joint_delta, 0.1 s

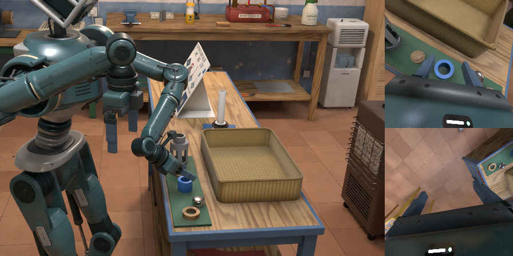R joints 124 69 -97 94 -76 114 -153, 411 -405 418, 0 0 -100, 0 100 0, 110. L joints 79 -2 -121 92 -132 103 147, 447 55 81, 57 53 -63, 68 -73 0, 65. Torso joints 476. Base. Camera 814 -1334 899, -23 88 -41, 96 26 4

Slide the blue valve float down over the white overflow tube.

L492501494498494496505500 B500500500
